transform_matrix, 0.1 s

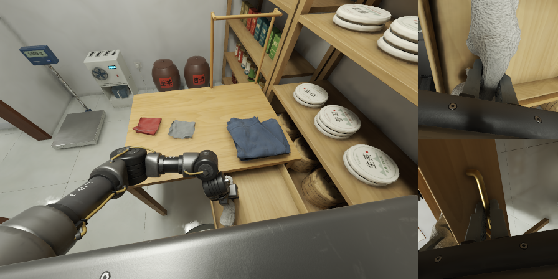R 108 -262 714, 84 0 -54, -54 -2 -84, 8. L 294 -125 802, 0 -32 -95, -13 -94 32, 19. Base. Head -9 54. Camera 122 -11 1504, 58 -9 -81, -15 -99 0
right matrix: 0.006 -0.537 0.844 0.108 -1.000 -0.016 -0.003 -0.262 0.015 -0.844 -0.537 0.714; gripper: 0.008
left matrix: 0.992 -0.130 -0.003 0.294 -0.124 -0.938 -0.324 -0.125 0.039 0.321 -0.946 0.802; gripper: 0.019
base: 0.000 0.000 0.000
head: -0.149 0.949

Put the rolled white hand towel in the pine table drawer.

right matrix: 0.005 -0.537 0.844 0.107 -1.000 -0.012 -0.002 -0.262 0.012 -0.844 -0.537 0.714; gripper: 0.000
left matrix: 0.995 -0.095 0.000 0.296 -0.089 -0.940 -0.330 -0.141 0.032 0.329 -0.944 0.793; gripper: 0.017
head: -0.151 0.949
